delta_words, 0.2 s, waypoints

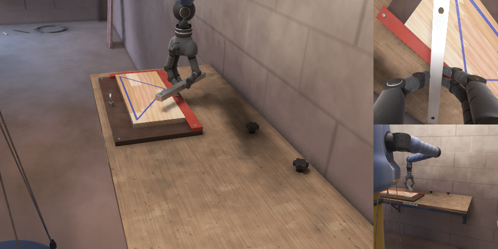R -4 551 1344, 0 100 1, -83 -1 56, 22, tips 0 -22 175, 15 22 177, -15 22 178. Base. Camera 1475, 1 48 88, 100 -2 0

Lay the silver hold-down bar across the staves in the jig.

R left 58 up 1 near 1 cw 16 tipleft 1 close 15t500524490i500481493m500480492 B500500500
